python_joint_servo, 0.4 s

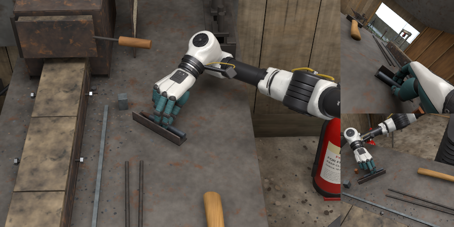R joints 37 54 36 -66 89 79, 505 -500 20, 32 38 -87, 52 69 50, 11, tips 16 35 123, 24 61 126, 6 61 125, -10 43 56, -22 42 51. Torso joints 208. Camera 484 537 1048, 1 -72 -69, -100 1 -2
arm.servo_j([0.638, 0.949, 0.631, -1.157, 1.559, 1.377])
arm.gripper.move(0.011)
arm.move_thumb(0.016, 0.035, 0.123)
arm.move_index(0.024, 0.061, 0.126)
arm.move_middle(0.006, 0.061, 0.125)
arm.move_ring(-0.010, 0.043, 0.056)
arm.move_little(-0.022, 0.042, 0.051)
torso.move(0.208)

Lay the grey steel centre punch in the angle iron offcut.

arm.servo_j([0.627, 0.959, 0.651, -1.146, 1.556, 1.391])
arm.gripper.move(0.015)
arm.move_thumb(0.016, 0.032, 0.124)
arm.move_index(0.023, 0.063, 0.125)
arm.move_middle(0.006, 0.062, 0.125)
arm.move_ring(-0.010, 0.042, 0.058)
arm.move_little(-0.022, 0.041, 0.053)
